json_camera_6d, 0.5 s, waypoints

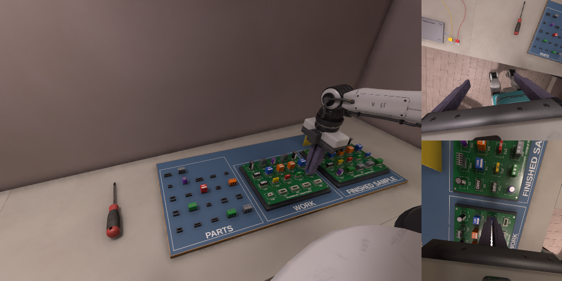R 336 98 689, 0 82 57, 31 54 -78, 5. L -285 90 99, 0 82 57, 74 -38 56, 128. Base. Head -42 34. Camera 525, 0 -82 -57
{"right": {"position": [0.336, 0.098, 0.689], "rotation": [0.950, -0.178, 0.255, 0.311, 0.541, -0.782], "gripper": 0.005}, "left": {"position": [-0.285, 0.090, 0.099], "rotation": [-0.675, -0.418, 0.608, 0.738, -0.382, 0.556], "gripper": 0.128}, "base": [0.000, 0.000, 0.000], "head": [-0.741, 0.601]}

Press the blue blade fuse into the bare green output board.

{"right": {"position": [0.335, 0.096, 0.688], "rotation": [0.950, -0.177, 0.257, 0.311, 0.540, -0.782], "gripper": 0.030}, "left": {"position": [-0.285, 0.091, 0.099], "rotation": [-0.675, -0.418, 0.608, 0.738, -0.383, 0.556], "gripper": 0.128}, "base": [0.000, 0.000, 0.000], "head": [-0.740, 0.601]}
